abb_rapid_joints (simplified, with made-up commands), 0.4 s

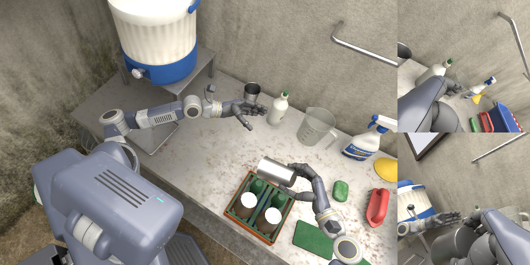R joints 52 65 -69 89 128 -52 1, 505 -52 268, -30 87 -39, 85 43 30, 53, tips 15 13 124, 21 81 125, 4 81 125, -12 74 122, -27 76 109. L joints 71 63 -81 101 87 -24 73, 582 174 250, 33 -94 -8, -93 -34 17, 96, tips 15 12 123, 21 -106 124, 4 -106 125, -12 -107 121, -28 -105 102. Torso joints 564. Base. Camera 107 -138 1009, 30 42 -85, 83 -56 1
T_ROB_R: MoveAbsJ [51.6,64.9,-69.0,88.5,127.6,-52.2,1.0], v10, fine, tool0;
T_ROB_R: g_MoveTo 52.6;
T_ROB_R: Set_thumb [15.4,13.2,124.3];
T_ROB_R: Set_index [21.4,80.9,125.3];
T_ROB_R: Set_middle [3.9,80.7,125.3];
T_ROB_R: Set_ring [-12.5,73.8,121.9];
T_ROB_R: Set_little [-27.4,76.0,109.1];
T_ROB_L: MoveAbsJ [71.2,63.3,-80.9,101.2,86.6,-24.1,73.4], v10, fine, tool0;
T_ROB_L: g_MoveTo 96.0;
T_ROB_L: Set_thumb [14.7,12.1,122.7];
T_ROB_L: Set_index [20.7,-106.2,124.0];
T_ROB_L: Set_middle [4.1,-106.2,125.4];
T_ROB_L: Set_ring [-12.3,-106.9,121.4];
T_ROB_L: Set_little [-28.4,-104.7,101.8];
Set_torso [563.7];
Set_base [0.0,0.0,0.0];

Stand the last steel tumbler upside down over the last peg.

T_ROB_R: MoveAbsJ [43.9,80.9,-68.3,80.0,121.4,-67.0,-14.6], v200, fine, tool0;
T_ROB_R: g_MoveTo 38.0;
T_ROB_R: Set_thumb [17.6,45.4,117.1];
T_ROB_R: Set_index [20.4,62.1,122.2];
T_ROB_R: Set_middle [4.6,69.0,123.0];
T_ROB_R: Set_ring [-12.5,73.7,121.9];
T_ROB_R: Set_little [-27.3,75.9,109.1];
T_ROB_L: MoveAbsJ [63.7,75.4,-81.4,89.7,62.1,-35.6,97.4], v300, fine, tool0;
T_ROB_L: Set_thumb [14.8,11.6,123.4];
T_ROB_L: Set_index [20.7,-106.1,124.0];
T_ROB_L: Set_middle [4.2,-106.8,125.3];
T_ROB_L: Set_little [-28.2,-103.8,102.8];
